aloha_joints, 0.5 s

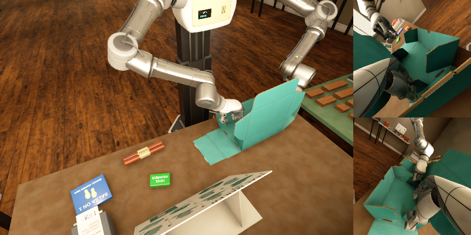R joints 58 56 -86 110 91 -24 -30, 537 -107 921, -2 16 -99, 14 98 15, 22, tips 15 24 122, 17 77 124, 7 47 80, -11 43 71. L joints 47 51 -80 103 66 -29 -28, 568 139 847, 18 1 -98, -7 100 0, 0, tips 19 -43 121, 20 -57 122, 7 -48 68, -11 -47 60. Torso joints 869. Base. Camera 1080 -537 1595, -68 21 -70, 37 93 -8
[0.820, 0.883, -1.404, 1.791, 1.156, -0.508, -0.490, 0.00, 0.019, -0.043, 0.121, 0.020, -0.057, 0.122, 0.007, -0.048, 0.068, -0.011, -0.047, 0.060, 1.013, 0.975, -1.499, 1.921, 1.594, -0.421, -0.516, 0.21, 0.015, 0.024, 0.122, 0.017, 0.077, 0.124, 0.007, 0.047, 0.080, -0.011, 0.043, 0.071, 0.869, 0.000, 0.000, 0.000]

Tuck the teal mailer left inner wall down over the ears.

[0.819, 0.878, -1.410, 1.779, 1.167, -0.505, -0.503, 0.00, 0.021, -0.066, 0.111, 0.024, -0.037, 0.110, 0.007, -0.048, 0.068, -0.011, -0.047, 0.060, 0.803, 0.979, -1.129, 1.908, 1.882, -0.761, -0.884, 0.21, 0.015, 0.024, 0.122, 0.017, 0.077, 0.124, 0.007, 0.047, 0.079, -0.011, 0.043, 0.071, 0.867, 0.000, 0.000, 0.000]
